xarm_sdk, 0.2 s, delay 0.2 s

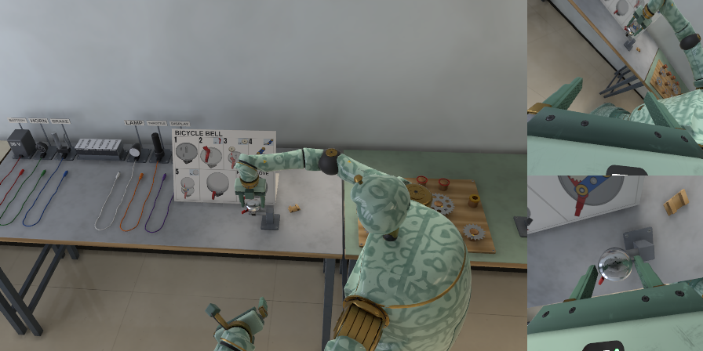R 646 -206 101, 2 -7 -100, -92 -38 1, 66. L 361 323 311, 37 -72 -59, -64 -66 40, 110. Base. Camera -73 882 1433, 38 -63 -67, -88 -48 -5
right.set_servo_cartesian([645.7, -206.0, 101.5, 179.5, -4.0, -67.6])
right.set_gripper_position(507)
left.set_servo_cartesian([360.7, 323.0, 310.9, 145.9, -44.2, -18.9])
left.set_gripper_position(850)
base.move(0.0, 0.0, 0.0)

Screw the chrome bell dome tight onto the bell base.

right.set_servo_cartesian([646.0, -207.1, 96.6, 179.9, 0.0, -75.2])
right.set_gripper_position(399)
left.set_servo_cartesian([360.8, 323.0, 310.8, 146.0, -44.2, -18.9])
base.move(0.1, 0.0, 0.0)
